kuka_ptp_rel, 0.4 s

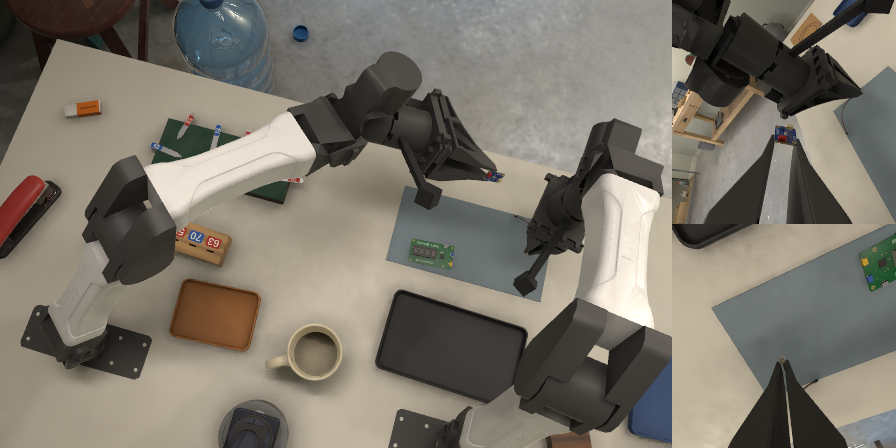R joints -8 20 93 67 88 4, 377 -333 69, 1 4 -100, 21 98 4, 4. L joints 43 40 68 9 56 98, 424 -213 211, 17 -91 -37, -46 26 -85, 17. Camera 115 -81 943, 24 5 -97, 27 -96 1

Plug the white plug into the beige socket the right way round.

R: PTP_REL {A1 -3.66, A2 -7.11, A3 8.25, A4 -13.07, A5 -7.52, A6 17.90}
R: GRIP(0.0)
L: GRIP(6.8)
